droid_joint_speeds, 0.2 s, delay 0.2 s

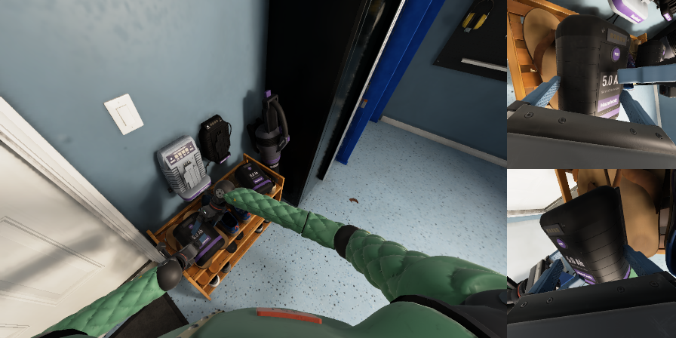R joints 30 15 -64 91 -110 76 13, 538 182 245, -38 51 -77, 55 -55 -63, 110. L joints -10 51 -46 124 -18 -49 -73, 471 225 235, 71 -16 -68, 30 -81 50, 110. Torso joints 789. Camera 139 -1 1085, 65 -6 -76, -8 -100 0

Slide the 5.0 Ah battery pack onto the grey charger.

[-0.06, 0.08, 0.10, 0.19, -0.04, -0.08, -0.13, 0.00, 0.00, -0.05, 0.00, 0.09, -0.18, -0.19, -0.09, 0.00, 0.001]
